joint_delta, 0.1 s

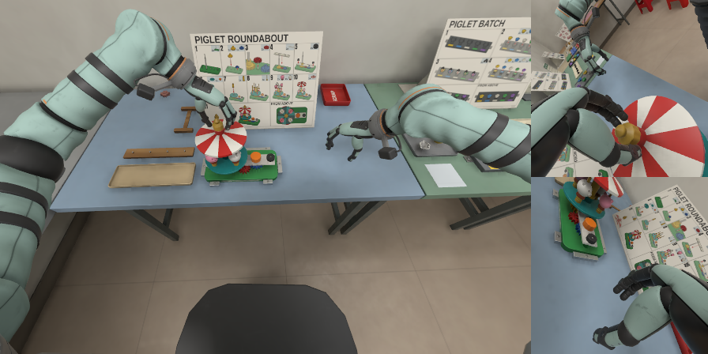R joints 61 73 -48 114 96 -65 27, 513 -197 122, 0 0 -100, 70 71 0, 51, tips 13 8 105, 20 71 105, 5 71 106. L joints 74 50 -40 85 134 -101 -15, 544 129 187, 0 0 -100, 5 100 0, 34, tips 13 -16 104, 20 -63 106, 6 -63 105. Torso joints 192. Base. Head 1 46. Camera 171 1 518, 54 1 -84, 2 -100 0

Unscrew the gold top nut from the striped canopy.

R500500500500500500500499t499500500i500500500m500500500 L500500500500500500500496t500497500i500503500m500503500 B500500500
